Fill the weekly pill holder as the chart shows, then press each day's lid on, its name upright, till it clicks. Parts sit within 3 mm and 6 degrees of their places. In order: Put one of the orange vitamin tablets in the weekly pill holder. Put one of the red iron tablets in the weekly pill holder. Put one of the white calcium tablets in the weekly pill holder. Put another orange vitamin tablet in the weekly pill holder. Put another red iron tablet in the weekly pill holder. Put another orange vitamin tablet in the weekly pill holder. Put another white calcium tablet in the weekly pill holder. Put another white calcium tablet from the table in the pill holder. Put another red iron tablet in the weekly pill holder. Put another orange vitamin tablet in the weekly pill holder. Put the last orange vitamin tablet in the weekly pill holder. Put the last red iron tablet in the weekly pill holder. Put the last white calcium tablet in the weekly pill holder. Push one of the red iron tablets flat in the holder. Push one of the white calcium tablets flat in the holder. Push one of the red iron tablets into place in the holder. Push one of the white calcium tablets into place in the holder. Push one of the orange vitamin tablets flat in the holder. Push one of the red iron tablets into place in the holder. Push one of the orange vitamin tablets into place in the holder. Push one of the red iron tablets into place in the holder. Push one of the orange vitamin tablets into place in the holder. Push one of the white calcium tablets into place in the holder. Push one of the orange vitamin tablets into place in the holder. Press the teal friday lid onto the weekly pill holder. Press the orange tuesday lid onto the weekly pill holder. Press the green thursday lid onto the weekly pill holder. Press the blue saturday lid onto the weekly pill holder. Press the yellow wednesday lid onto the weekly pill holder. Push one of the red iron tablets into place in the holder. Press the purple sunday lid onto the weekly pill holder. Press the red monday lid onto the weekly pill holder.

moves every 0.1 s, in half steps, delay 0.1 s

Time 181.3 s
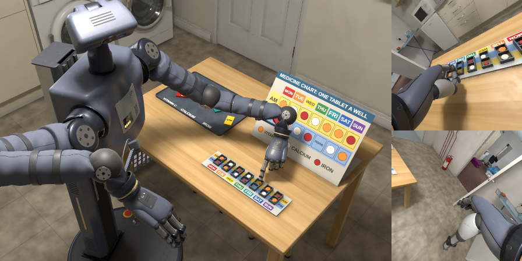C542 R479713402500600500594500467096t515488623i521606624m504606625r487607622l472604602e376662404 L572803531497600494539507592000t532422595i529390621m505460564r490462559l478463554e515755585

L491500503
L492500501
L492500501
L494498501
L496490501
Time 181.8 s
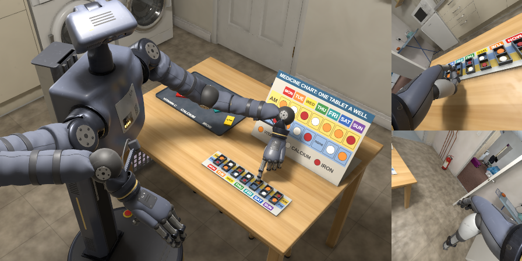C542 R479713402500600500594500467096t515488623i521606624m504606625r487607622l472604602e376662404 L570803532497600494539507592000t532422595i529390621m505460564r490462559l478463554e513756586

L500478500
L515466496
L526460492498500500500
L519472493
hold
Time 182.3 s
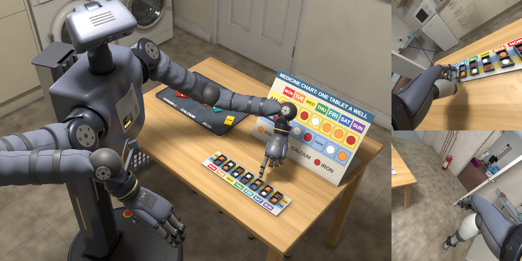C542 R479713402500600500594500467096t515488623i521606624m504606625r487607622l472604602e376662404 L572796531497600493539507592000t532422595i529390621m505460564r490462559l478463554e516754586

hold
hold
hold
L500500498
hold
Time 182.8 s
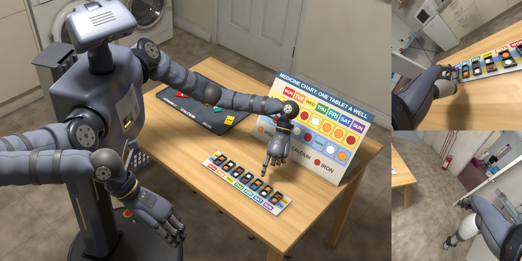C542 R479713402500600500594500467096t515488623i521606624m504606625r487607622l472604602e376662404 L573795531497600493539507592000t532422595i529390621m505460564r490462559l478463554e516753585

L500500500
L498504502
L483526505
L472546508
L479546507
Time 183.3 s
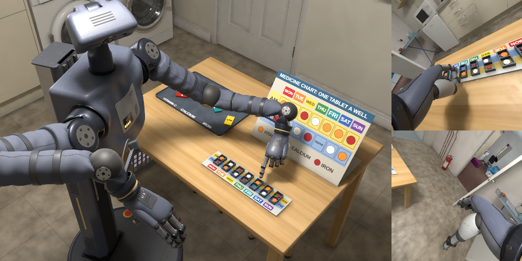C542 R479713402500600500594500467096t515488623i521606624m504606625r487607622l472604602e376662404 L571799531497600493539507592000t532422595i529390621m505460564r490462559l478463554e515754586

L491534505
L498526500
L500520500498500502500
L502510500
L504506499
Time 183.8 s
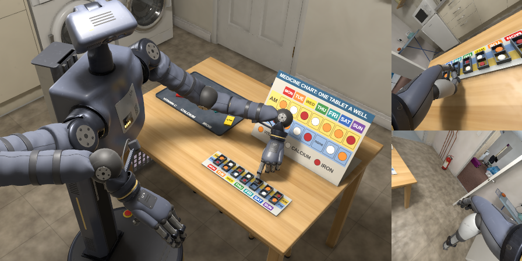C542 R479713402500600500594500467096t515488623i521606624m504606625r487607622l472604602e376662404 L569806532497600492539508592000t532422595i529390621m505460564r490462559l478463554e512757586

L504504499
L504504499
L504502499
L502498498i498502501
L502494500i497503501
